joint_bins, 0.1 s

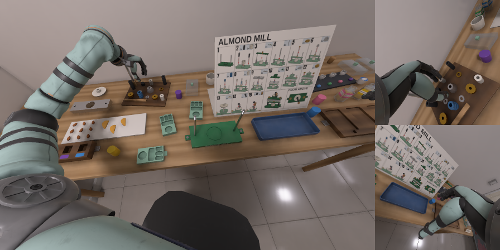R joints 83 106 -48 131 113 -85 79, 442 -302 240, 0 0 -100, 100 0 0, 81, tips 13 -10 103, 18 89 104, 3 90 105. L joints 44 70 -11 102 89 -94 56, 571 380 133, 2 0 -100, -100 0 -2, 33, tips 13 -17 104, 20 -62 105, 5 -63 105. Torso joints 183. Base. Head 17 46. Camera 172 24 468, 51 21 -84, 29 -96 -6

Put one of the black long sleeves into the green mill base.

128 128 128 128 128 128 128 255 128 128 128 128 128 128 128 128 128 142 116 119 112 119 129 122 108 128 128 128 128 128 128 128 128 128 128 128 128 128 128 128
